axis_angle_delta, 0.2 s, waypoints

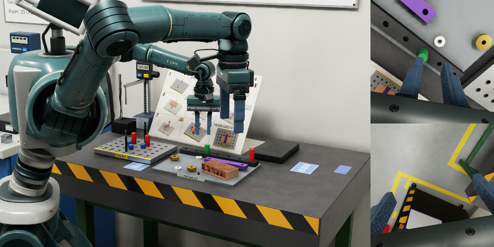R 411 -304 323, 0 0 -100, 0 100 0, 110. L 486 335 109, -1 0 -100, -97 24 1, 27. Base. Camera 88 -1490 659, 17 95 -27, 98 -18 0

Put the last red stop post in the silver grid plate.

right position: 0.0 0.0 0.0; rotation: 0.82 0.57 -0.06 0.1
left position: 4.6 -3.2 0.3; rotation: -0.06 -0.31 0.95 1.6
base: 0.0 0.0 0.0
